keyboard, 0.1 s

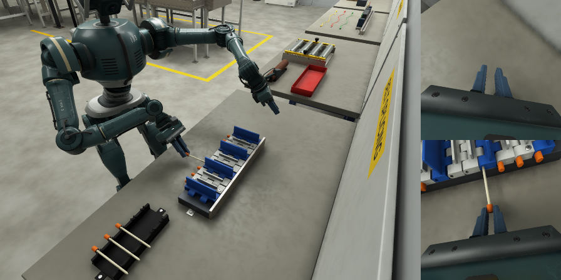R -92 668 754, 55 76 -34, -52 0 -85, 11. L 277 558 905, 61 79 -3, -4 -1 -100, 18. Base. Camera 707, 1 62 78, 100 -1 0

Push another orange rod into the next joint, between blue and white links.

R> d11 s7 x11
